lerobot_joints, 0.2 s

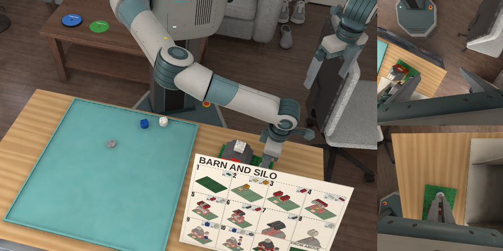R joints 94 -6 -103 56 -79 80 7, 688 116 69, 0 0 -100, 81 -59 0, 9. L joints 114 55 -93 106 108 -102 62, 549 330 288, 0 0 -100, -15 99 0, 128. Torso joints 615. Base. Camera 1213 -349 1064, -58 20 -79, 26 96 6
{"right_j1.pos": 93.5, "right_j2.pos": -6.2, "right_j3.pos": -103.4, "right_j4.pos": 55.6, "right_j5.pos": -79.2, "right_j6.pos": 80.5, "right_j7.pos": 6.8, "right_grip.pos": 7, "left_j1.pos": 114.2, "left_j2.pos": 54.7, "left_j3.pos": -93.3, "left_j4.pos": 106.2, "left_j5.pos": 107.8, "left_j6.pos": -101.8, "left_j7.pos": 61.6, "left_grip.pos": 100, "t1.pos": 615.2, "forward.pos": 0.0, "left.pos": 0.0, "turn_left.pos": 0.0}

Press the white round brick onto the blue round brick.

{"right_j1.pos": 92.8, "right_j2.pos": -6.3, "right_j3.pos": -103.7, "right_j4.pos": 55.5, "right_j5.pos": -79.7, "right_j6.pos": 79.8, "right_j7.pos": 6.8, "right_grip.pos": 7, "left_j1.pos": 114.2, "left_j2.pos": 54.7, "left_j3.pos": -93.3, "left_j4.pos": 106.2, "left_j5.pos": 107.8, "left_j6.pos": -101.8, "left_j7.pos": 61.6, "left_grip.pos": 100, "t1.pos": 615.1, "forward.pos": 0.0, "left.pos": 0.0, "turn_left.pos": 0.0}
